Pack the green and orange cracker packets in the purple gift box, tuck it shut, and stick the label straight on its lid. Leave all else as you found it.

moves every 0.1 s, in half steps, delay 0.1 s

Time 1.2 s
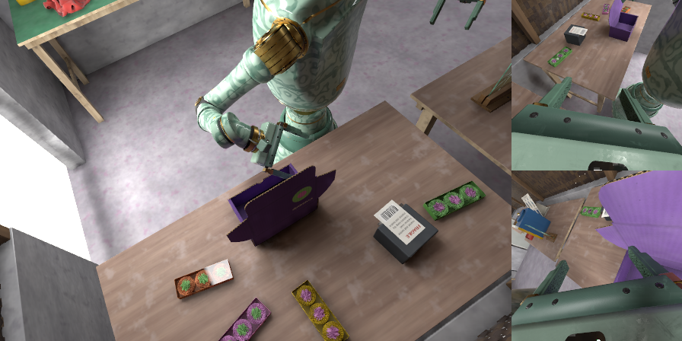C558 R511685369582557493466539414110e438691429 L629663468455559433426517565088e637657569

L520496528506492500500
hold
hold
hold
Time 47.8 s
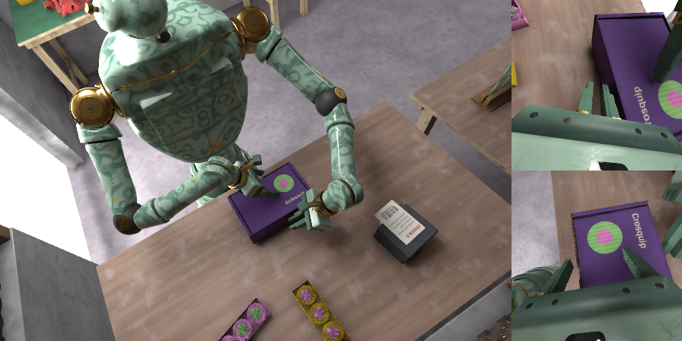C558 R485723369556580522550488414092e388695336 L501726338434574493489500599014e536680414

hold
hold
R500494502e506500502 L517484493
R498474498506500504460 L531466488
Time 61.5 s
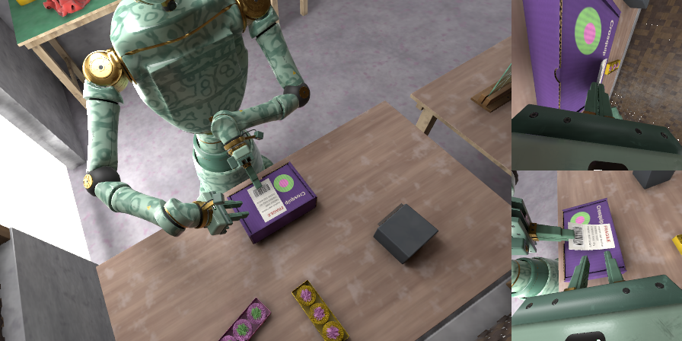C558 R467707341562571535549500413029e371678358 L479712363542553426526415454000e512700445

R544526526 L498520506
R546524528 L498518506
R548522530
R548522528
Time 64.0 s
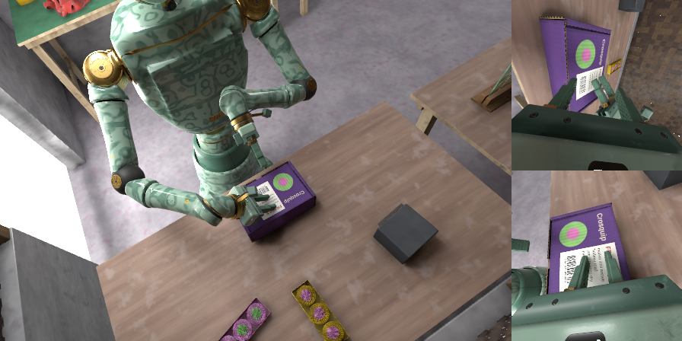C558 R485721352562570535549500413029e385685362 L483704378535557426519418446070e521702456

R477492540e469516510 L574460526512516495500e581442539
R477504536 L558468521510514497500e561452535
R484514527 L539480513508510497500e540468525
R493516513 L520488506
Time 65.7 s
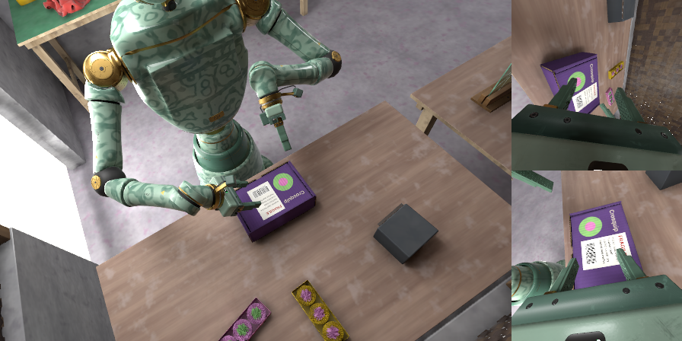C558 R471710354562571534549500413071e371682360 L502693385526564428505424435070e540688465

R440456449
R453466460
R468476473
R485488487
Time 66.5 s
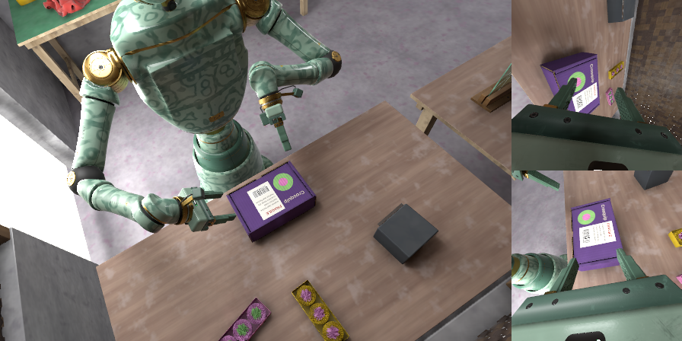C558 R457699341562571535549500413071e361674357 L502693385526564428505424435070e540688465

hold
hold
hold
hold
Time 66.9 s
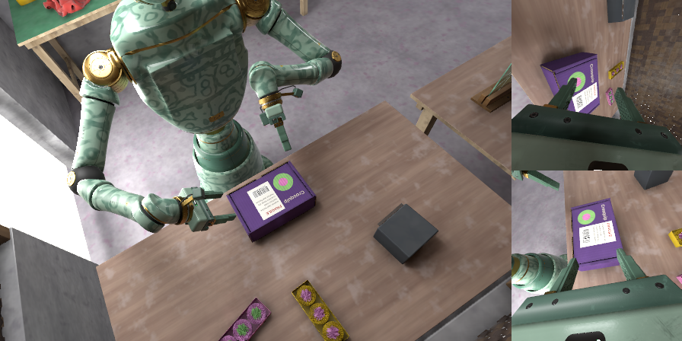C558 R457699342562571535549500413071e361674357 L502693385526564428505424435070e540688465

hold
hold
hold
hold
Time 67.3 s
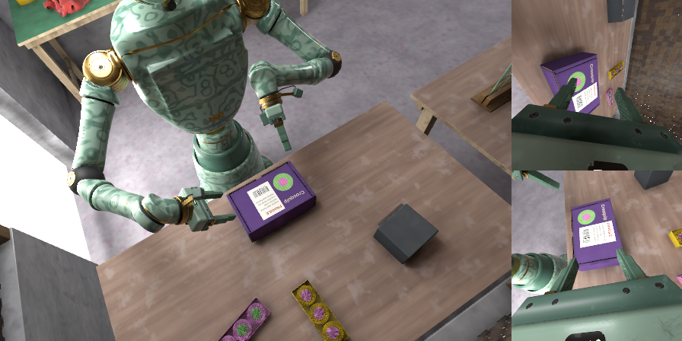C558 R457699342562571535549500413071e361674357 L502693385526564428505424435070e540688465

done
